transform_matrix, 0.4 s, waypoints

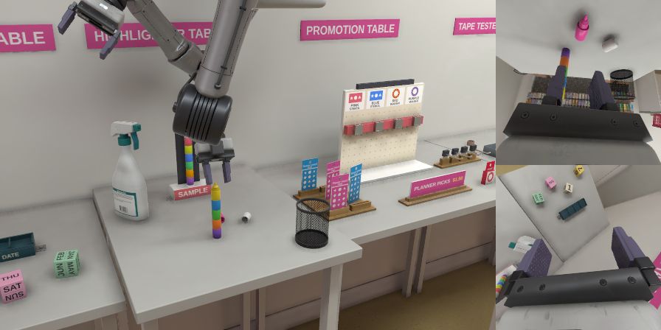R 465 96 472, 43 54 -73, 82 10 56, 94. L 162 69 118, -17 44 -88, -93 -36 0, 38. Base. Camera 15 1111 536, 6 -94 -34, -100 -6 0
right matrix: -0.379 0.822 0.425 0.465 0.834 0.104 0.542 0.096 0.401 0.560 -0.725 0.472; gripper: 0.094
left matrix: 0.312 -0.935 -0.171 0.162 -0.824 -0.356 0.441 0.069 -0.473 0.003 -0.881 0.118; gripper: 0.038
base: 0.000 0.000 0.000

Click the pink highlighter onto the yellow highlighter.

left matrix: 0.249 -0.953 -0.172 0.162 -0.781 -0.303 0.547 0.072 -0.573 -0.002 -0.820 0.053
